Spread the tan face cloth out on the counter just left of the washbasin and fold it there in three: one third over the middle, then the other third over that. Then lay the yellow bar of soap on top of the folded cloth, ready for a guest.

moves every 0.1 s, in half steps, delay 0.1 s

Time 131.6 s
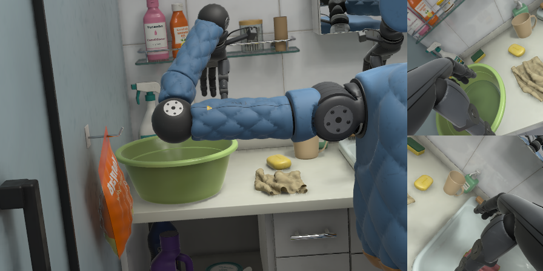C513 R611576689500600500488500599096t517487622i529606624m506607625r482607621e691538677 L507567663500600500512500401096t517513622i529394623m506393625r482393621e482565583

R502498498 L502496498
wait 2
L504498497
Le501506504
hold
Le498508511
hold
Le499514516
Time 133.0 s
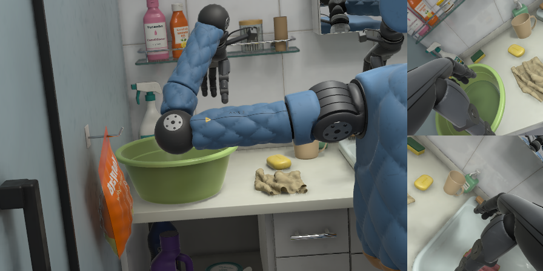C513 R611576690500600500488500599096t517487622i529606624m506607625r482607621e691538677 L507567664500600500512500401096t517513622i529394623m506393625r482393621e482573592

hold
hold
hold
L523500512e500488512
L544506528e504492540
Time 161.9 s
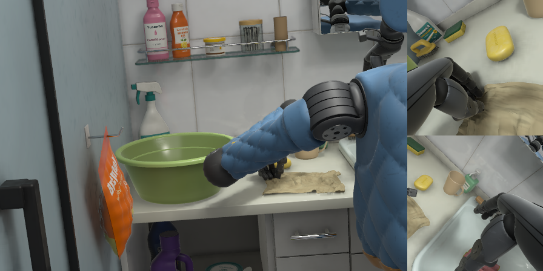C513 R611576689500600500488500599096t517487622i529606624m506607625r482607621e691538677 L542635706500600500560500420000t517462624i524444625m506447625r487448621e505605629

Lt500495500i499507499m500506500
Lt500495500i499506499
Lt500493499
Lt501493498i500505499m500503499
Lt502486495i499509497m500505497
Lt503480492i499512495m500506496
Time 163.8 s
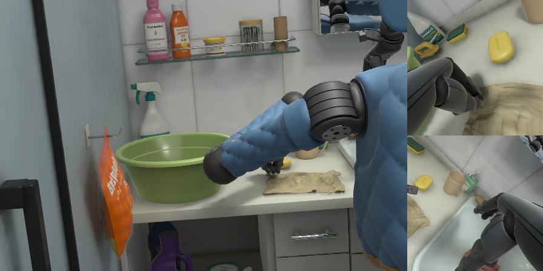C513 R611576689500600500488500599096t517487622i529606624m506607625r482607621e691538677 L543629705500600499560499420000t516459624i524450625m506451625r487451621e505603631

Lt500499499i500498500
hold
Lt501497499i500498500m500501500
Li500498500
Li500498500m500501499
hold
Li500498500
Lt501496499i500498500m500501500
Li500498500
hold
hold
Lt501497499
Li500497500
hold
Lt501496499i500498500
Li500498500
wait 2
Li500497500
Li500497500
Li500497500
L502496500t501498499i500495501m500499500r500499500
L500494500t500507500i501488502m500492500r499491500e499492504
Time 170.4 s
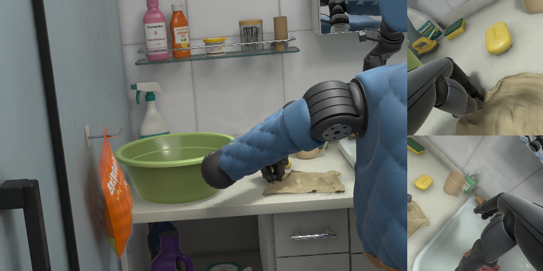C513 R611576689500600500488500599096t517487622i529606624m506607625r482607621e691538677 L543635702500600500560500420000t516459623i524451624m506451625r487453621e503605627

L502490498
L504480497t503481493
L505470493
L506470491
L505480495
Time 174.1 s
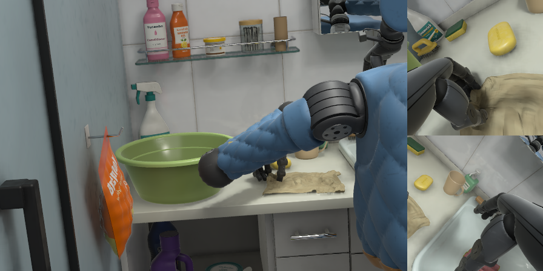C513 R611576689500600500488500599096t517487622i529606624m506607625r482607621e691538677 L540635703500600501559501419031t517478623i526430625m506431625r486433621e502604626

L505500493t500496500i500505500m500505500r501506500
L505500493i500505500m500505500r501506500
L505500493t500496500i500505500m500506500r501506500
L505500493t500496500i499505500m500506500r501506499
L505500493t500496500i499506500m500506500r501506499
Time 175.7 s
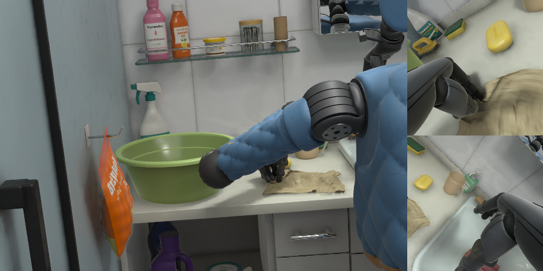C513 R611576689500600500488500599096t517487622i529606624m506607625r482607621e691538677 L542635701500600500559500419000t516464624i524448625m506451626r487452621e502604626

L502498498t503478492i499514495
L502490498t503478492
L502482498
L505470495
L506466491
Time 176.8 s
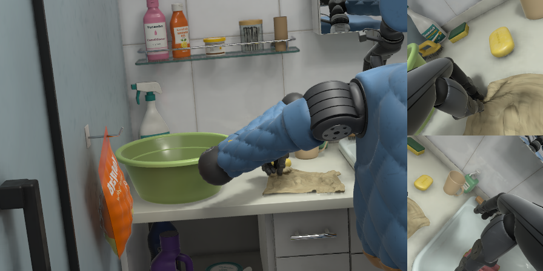C513 R611576689500600500488500599096t517487622i529606624m506607625r482607621e691538677 L543629699500600500559500419000t516464624i524450625m506451625r487452621e502603627

L531494480514496520500
L538490476517496523500e521508524
L539490478517494523500e513476538
L540492484514496520500e502434553
L528494487511496516500e499400557
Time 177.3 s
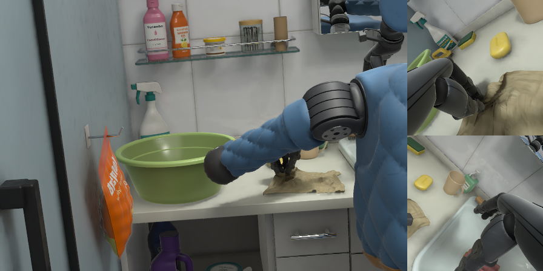C513 R611575689500600500488500599096t517487622i529606624m506607625r482607621e691538677 L550628695482598513560521423000t516464624i524450625m506451626r487452621e505598636

L522496486509496513500e505392556
L516496487506496511500e516396552
L506496491503496507500e514432532
Le506474511
hold
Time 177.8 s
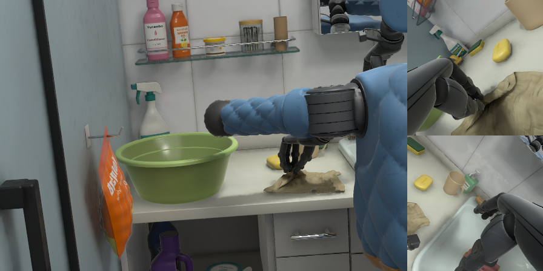C513 R611575689500600500488500599096t517487622i529606623m506607625r482607621e691538677 L554627693472594519560533427000t516464624i524450625m506451626r487452621e508577646

hold
hold
hold
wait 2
L502498502494484499500e521464524
L501498504487468496500e540436541
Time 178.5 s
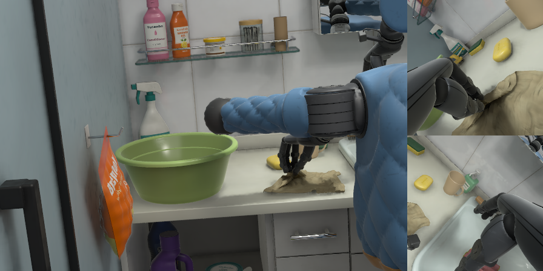C513 R611576689500600500488500599096t517487622i529606624m506607625r482607621e691538677 L554627693472595515563530429000t516464624i524450625m506451626r487452621e509574648

L502494508483460497500e544438540
L499496506481456497500e545454534
L499496504481456496500e546466530
L499496504483456495500e537474523
L499496504483456495500e537480521
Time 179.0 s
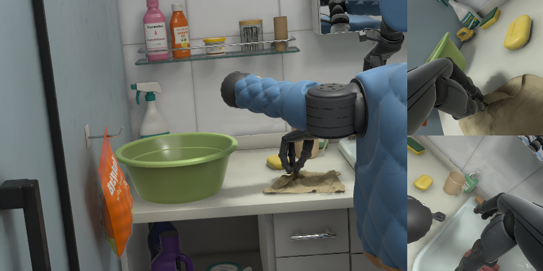C513 R611576689500600500488500599096t517487622i529606624m506607625r482607621e691538677 L553627694475596488588518456000t516464624i524450625m506451626r487452621e521562656

L499496504481456496500e536484520
L497498505481458497500e536486518
L496500503483458497500e536490518
L497498505483456495500e536492516
L497498505483456495500e535492514
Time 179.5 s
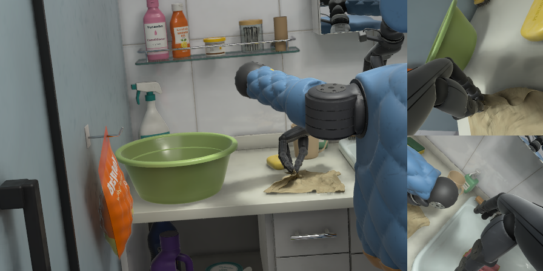C513 R611576689500600500488500599096t517487622i529606623m506607625r482607621e691538677 L553627695488592464599510493000t516464624i524450625m506451626r487452621e530558661

L496498503483460497500e538496515
L496498501485464497500e535496514
L498496500491478498500
hold
hold
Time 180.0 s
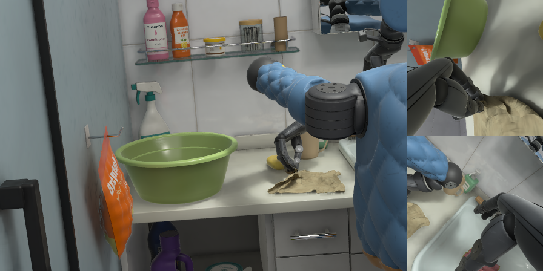C513 R611575689500600500488500599096t517487622i529606624m506607625r482607621e691537677 L552627696501588453598508517000t515464624i524450625m506451626r487452621e536557663

hold
hold
hold
hold
L499498496
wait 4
L512490500500498500500
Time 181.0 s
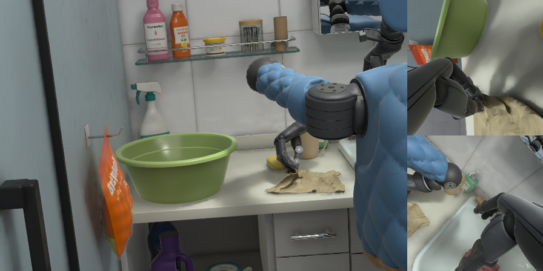C513 R611576689500600500488500599096t517487622i529606624m506607625r482607621e691538677 L552627695501588453598508517000t515464624i524450625m506451626r487452621e536557663

L525484501e529494511
L536482505500498500500e539488511
L538484509500496500500e545494514
L535492512e545500512
L529500513500498500500e541508511
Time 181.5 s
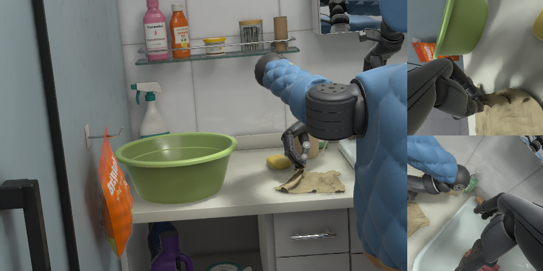C513 R611575689500600500488500599096t517487622i529606623m506607625r482607621e691537677 L560624697502588453598508520000t515464624i524450625m506451626r487452621e545554665

L518500507
hold
hold
hold
L502498498
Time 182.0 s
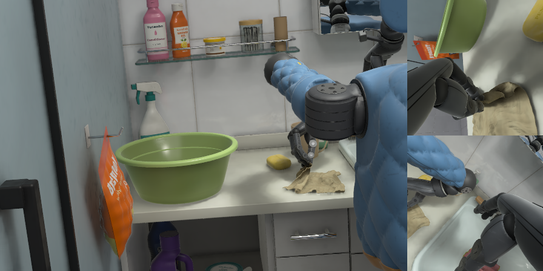C513 R611575689500600500488500599096t517487622i529606623m506607625r482607621e691538677 L563625699503588453598508520000t515464624i524450625m506451626r487452621e547555666

hold
L496500499
L481502506
L466504513
L456506517
L454508517
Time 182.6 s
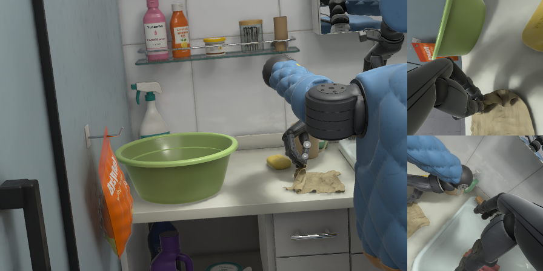C513 R611576689500600500488500599096t517487622i529606624m506607625r482607621e691538677 L556626702503588452598508520000t515464624i524450625m506451626r487452621e546557666

L458508514
L467504510
L483500505
hold
hold
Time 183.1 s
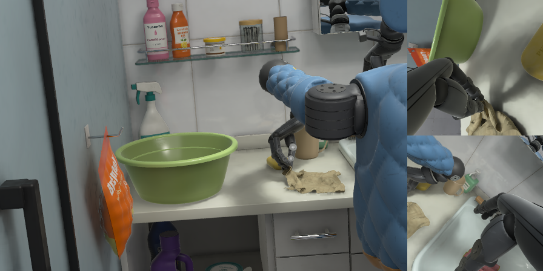C513 R611576689500600500488500599096t517487622i529606624m506607625r482607621e691538677 L549628705503588452598508520000t515464624i524450625m506451626r487452621e544559665

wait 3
L502496498
hold
hold
L493498497511516502500
L485500499521534504500
L482500499527542505500e464454480
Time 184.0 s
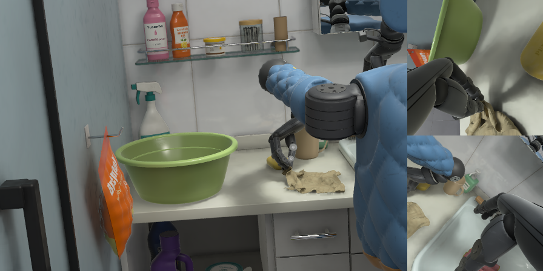C513 R611576689500600500488500599096t517487622i529606623m506607625r482607621e691538677 L548628705498590457599508512000t515464624i524450625m506451626r487452621e540555664

L482502501527544505500
L480504500527544505500
L480506500527546505500e450484475
L480504500527544505500e444496472
L484502499523538504500e448508475
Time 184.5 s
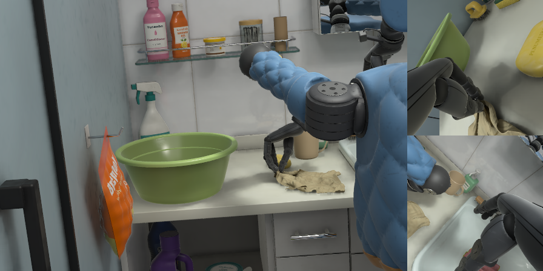C513 R611576689500600500488500599096t517487622i529606624m506607625r482607621e691538677 L542630707481597486595514473000t516464624i524450625m506451626r487452621e527547657

L490500500515522501500e466510484
L498498498
hold
L502496498
L502496498500502502500
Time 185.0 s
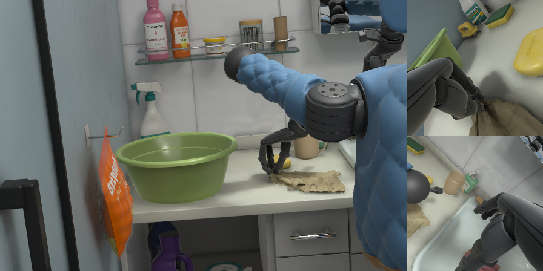C513 R611576689500600500488500599096t517487622i529606624m506607625r482607621e691538677 L540631708480598498591518462000t516464624i524450625m506451626r487452621e522548654

L503492495508512511500e492516500
L505488493518524517500e487516496
L505488493524530520500
L505486493525532522500
L506494489520536519500e482512491
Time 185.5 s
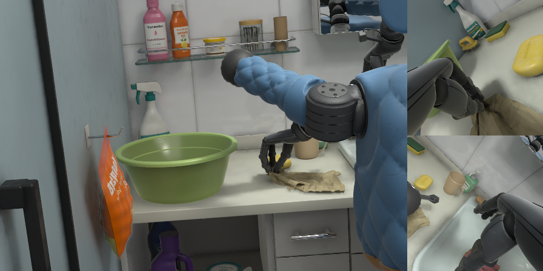C513 R611575689500600500488500599096t517487622i529606624m506607625r482607621e691538677 L541629707469594516579535450000t516464624i524450625m506451626r487452621e520549653

L507504484514536510500e462530481
L504516481501530496500e447534469
L507522482489522486500i499511495m500506496r500499500e451528467
L506514491490512488500t502494498i500496501m500492501r499488503e469518477
Lt501525502i503466504m500463504r497466505
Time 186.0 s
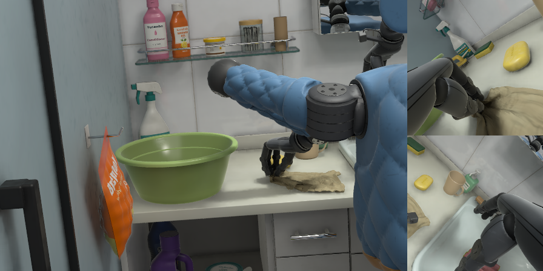C513 R611575689500600500488500599096t517487622i529606624m506607625r482607621e691538677 L542632704475593527564537432000t516464624i524450625m506451625r487451621e509555647

Lt501547498i505447499m500446500r495447500
Lt501546497m500458498
Lt501537494i503475495r498478496
Lt501531492m500491497r499491497
Lt501528491
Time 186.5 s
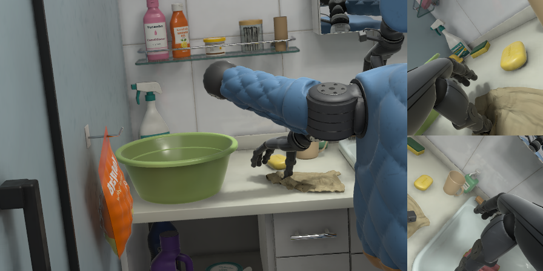C513 R611575689500600500488500599096t517487622i529606624m506607625r482607621e691538678 L542631705476593527564536432088t517500625i529395624m506397626r482397622e509555646

Lt501525491m500497499
Lt502520491
hold
Lt502509495
Lt501504498
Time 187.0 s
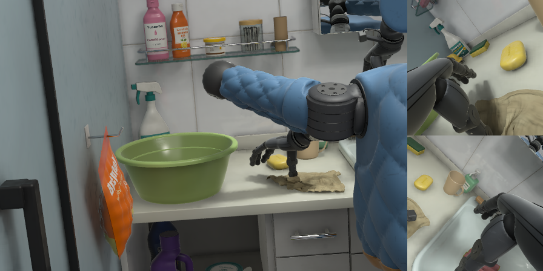C513 R611576689500600500488500599096t517487622i529606624m506607625r482607621e691538678 L542631705477594526564535431096t517524617i529394623m506393625r482393621e509555646

Lt501501500
Lt500499501
Lt500497502
Lt500495502
Lt501493503
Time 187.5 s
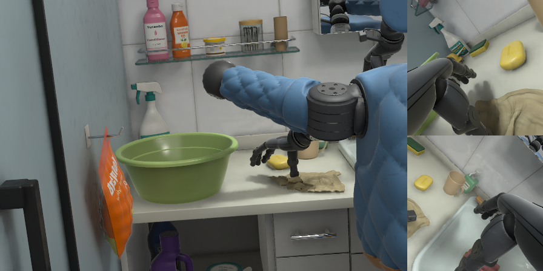C513 R611575689500600500488500599096t517487622i529606624m506607625r482607621e691538677 L543631704478594525564534431096t517522618i529394623m506393625r482393621e509555646

Lt501492503
Lt501491504
Lt501489504
Lt501487505
Lt501486505
Lt501485505
Lt501486504
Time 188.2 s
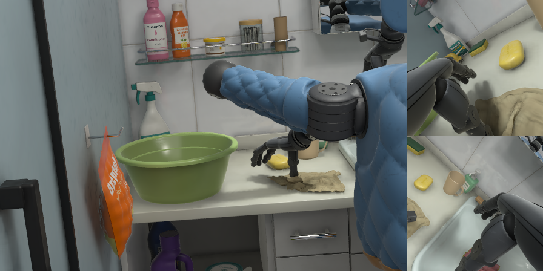C513 R611575689500600500488500599096t517487622i529606624m506607625r482607621e691538678 L543631704478594525564533431096t517516621i529394623m506393625r482393621e509555646

Lt501487504
hold
Lt501489503
hold
Lt501491502
hold
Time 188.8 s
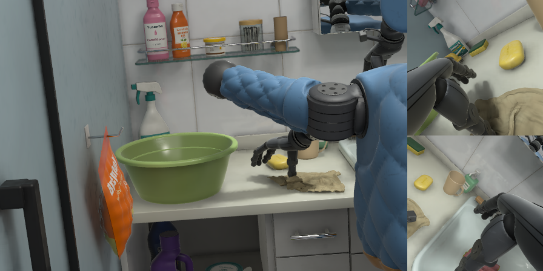C513 R611575689500600500488500599096t517487622i529606624m506607625r482607621e691538678 L543631704478594525564533431096t517510623i529394623m506393625r482393621e509555646

Lt501493502
hold
L498508500498506500500t501494502
L505506503493516497500e479516484
L505506513491524494500t501496501e468528473
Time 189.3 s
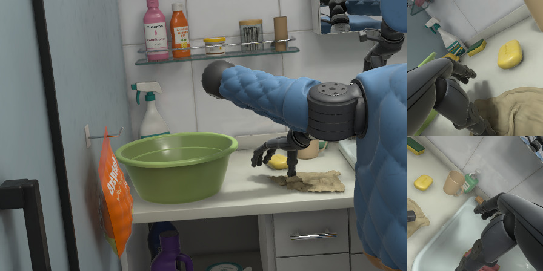C513 R611576689500600500488500599096t517487622i529606623m506607625r482607621e691538678 L544631704481595523561530426096t517508623i529394623m506393625r482393621e506556644

L499508527486528490500t501498500e468528470
L493510536484528491500t501499500
L491510536484528491500t501500500
L494508534488526492500
L495506527491522494500
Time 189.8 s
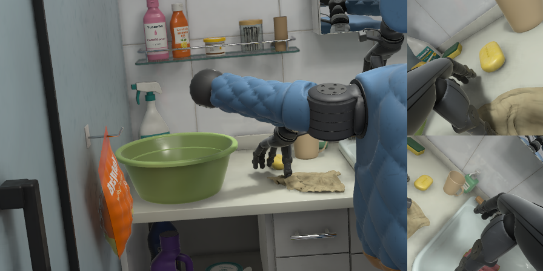C513 R611575689500600500488500599096t517487622i529606624m506607625r482607621e691538678 L543634713496599510539511409096t517512622i529394623m506393625r482393621e500558638

L497504517493514497500t500497501
hold
hold
Lt500496501
hold
hold
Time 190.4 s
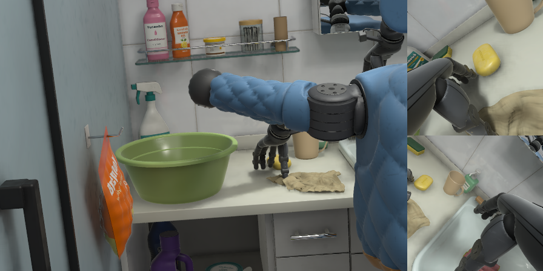C513 R611575689500600500488500599096t517487622i529606624m506607625r482607621e691538678 L543634715497600508535509407096t517512622i529394623m506393625r482393621e500558637

hold
Lt500496501
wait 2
L502476489t500496501
L503456475500500500500e490474481
L506454438500508500500t499501500
L511466406500514500500t499504499
L509482411500514500500
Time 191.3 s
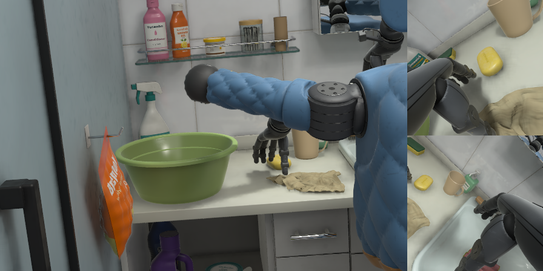C513 R611575689500600500488500599096t517487622i529606624m506607625r482607621e691537677 L544627706497600508532509406096t517510623i529394623m506393625r482393621e494555628

L508490437500510500500
L506496468
hold
L502496498
hold
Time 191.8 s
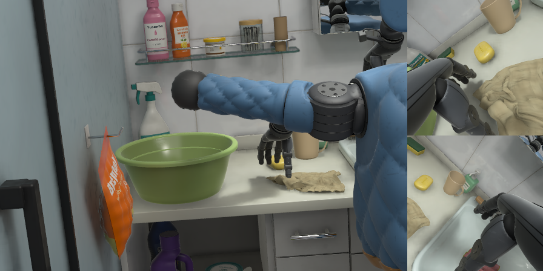C513 R611576689500600500488500599096t517487622i529606624m506607625r482607621e691538677 L545626695498600509526509404096t517512622i529394623m506393625r482393621e491556622

hold
hold
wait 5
L513504506500506502500e507494515
L523514512500512502500e513496526
L525526514500510500500
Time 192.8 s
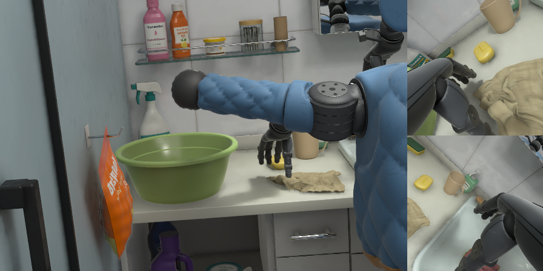C513 R611575689500600500488500599096t517487622i529606624m506607625r482607621e691538677 L546626696498600509523509403096t517512622i529394623m506393625r482393621e492555625

L518536509500508500500
L511532504
L504524497
L502510498
hold
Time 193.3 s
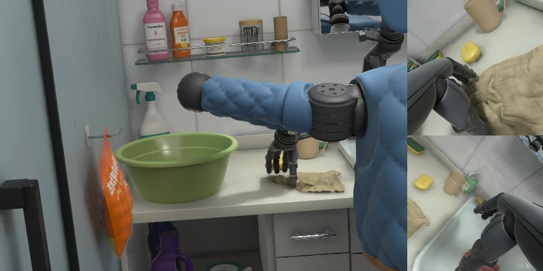C513 R611575689500600500488500599096t517487622i529606624m506607625r482607621e691538677 L549634698498600509518509402096t516513622i529394623m506393625r482393621e494558628

hold
Lt501501500
hold
L497502496
L482502489502506502500
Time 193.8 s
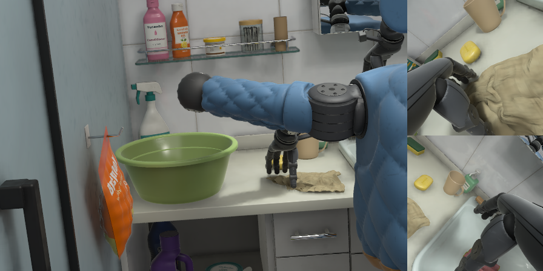C513 R611576689500600500488500599096t517487622i529606624m506607625r482607621e691538678 L549634698498600508518508402096t517513622i529394623m506393625r482393621e494558628

L464502482502514500500e469526445
L447500478502520500500e463530424
L438500475500522502500e466520419
L445500478500520502500t499499500e474520428
L458500484502516500500e483518444
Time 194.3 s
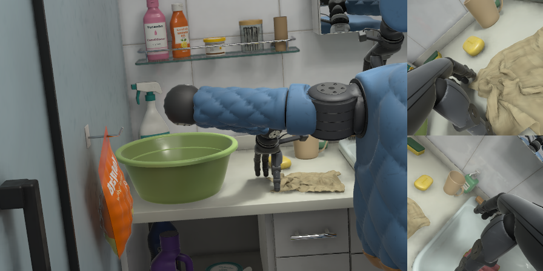C513 R611576689500600500488500599096t517487622i529606624m506607625r482607621e691538677 L536635693499600508502508400096t518514622i529394623m506393625r482393621e485564610

L476498490e492512469
Lt498499500
hold
Lt497499500
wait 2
Lt498499500
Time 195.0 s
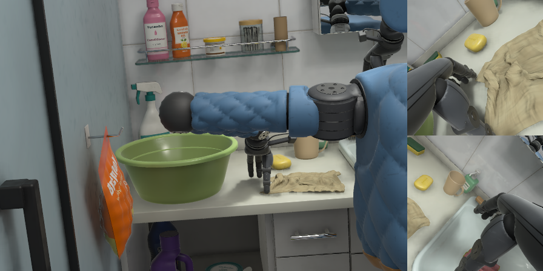C513 R611576689500600500488500599096t517487622i529606624m506607625r482607621e691538677 L533635692500600509498509400096t516512621i529394623m506393625r482393621e484565606

Lt499498500
hold
Lt499497500
hold
L502494502t500496501
L502472508
L500454520500492500500
L498460545500470500500t501502501
L497478570500452502500t501504500
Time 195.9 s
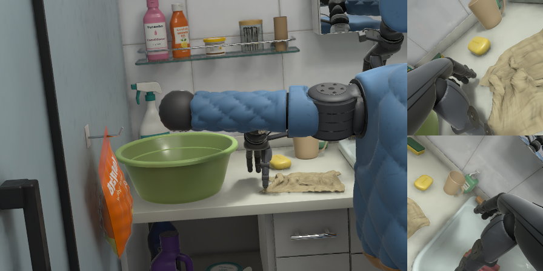C513 R611575689500600500488500599096t517487622i529606624m506607625r482607621e691538677 L533629695500600509504509400096t516508622i529394623m506393625r482393621e485563610

L497490580500442502500t500504499e540482604
L496498576502440500500e551486604
L498508565502448502500
L500522551500460502500t500501500
L499532527500476500500
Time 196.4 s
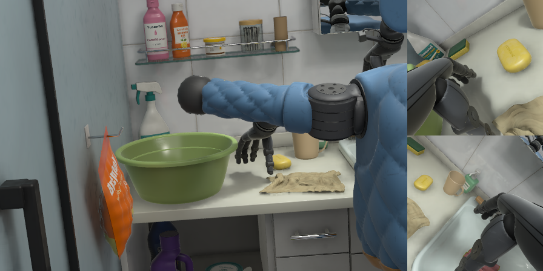C513 R611575689500600500488500599096t517487622i529606624m506607625r482607621e691538677 L531629715495600507551509415096t517512622i529394623m506393625r482393621e497561634

L499530506
L500516498
hold
L504500497
hold
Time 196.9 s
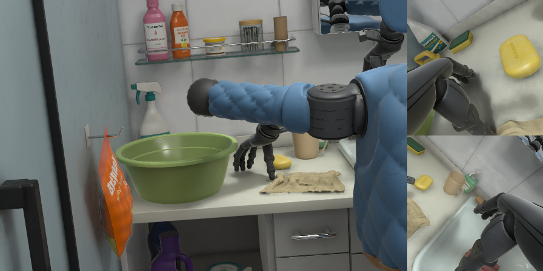C513 R611575689500600500488500599096t517487622i529606624m506607625r482607621e691538677 L531634718495600507557508418096t516513622i529394623m506393625r482393621e499563636

L500500502
L496498521500496502500t501499500
L493498540502492502500
L491498547502492502500e529504535
L491498540500492500500e526500530
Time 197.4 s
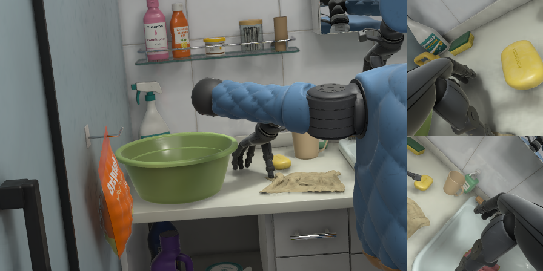C513 R611576689500600500488500599096t517487622i529606624m506607625r482607621e691538677 L529635725495600507561509421096t516515621i529394623m506393625r482393621e503563641

L496498523t502497502e518500519
L499498506502498502500
Lt502496501
hold
L504494497t501496502
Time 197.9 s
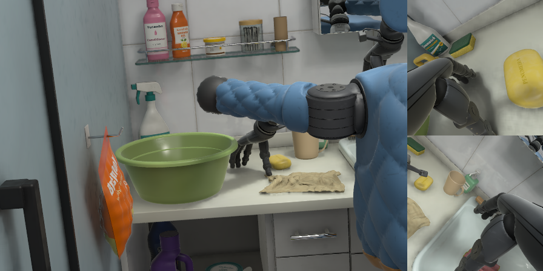C513 R611576689500600500488500599096t517487622i529606624m506607625r482607621e691538677 L529635728494600506562509422096t517513621i529394623m506393625r482393621e505563643

L505480493
L508464480502502500500
L520458453500510500500t500501500
L529462429500518500500t499503499
L535474416500522500500e467486453
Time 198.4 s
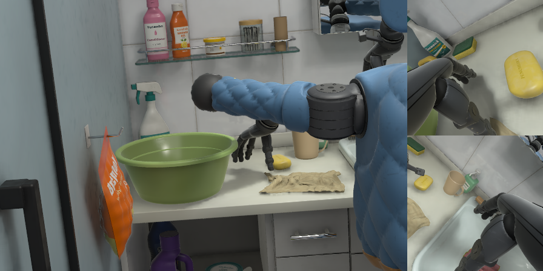C513 R611575689500600500488500599096t517487622i529606624m506607625r482607621e691538677 L532627719495600507557509418096t518511623i529394623m506393625r482393621e499560637

L535486418500522500500e471490457
L526494436498518500500
L517496460498512500500
L510496480
L505496493500502500500
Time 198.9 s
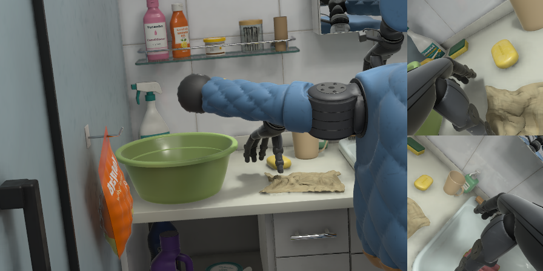C513 R611576689500600500488500599096t517487622i529606624m506607625r482607621e691537677 L538626705496600508545509411096t517513622i529394623m506393625r482393621e494559628

hold
hold
L502506512500502500500
L502514522500504500500
L502528522500504500500
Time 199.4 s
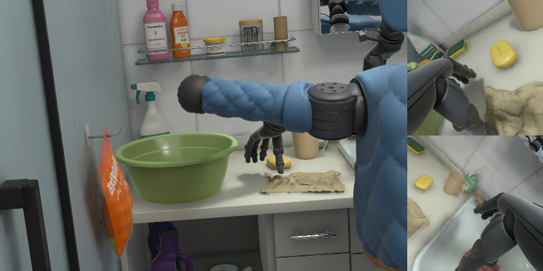C513 R611576689500600500488500599096t517487622i529606624m506607625r482607621e691537677 L538627707496600508543509410096t517513622i529394623m506393625r482393621e494560630

L501536516
L501532506500502500500
L502520500
L504510497
hold
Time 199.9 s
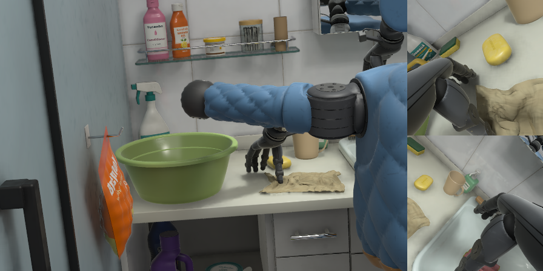C513 R611575689500600500488500599096t517487622i529606623m506607625r482607621e691537677 L538634710496600508542509410096t516513622i529394623m506393625r482393621e495563632

hold
L481502497500504500500e494496491
L463500499500508500500t501500500
L455500498502508502500
L461500497502508502500
L475500497
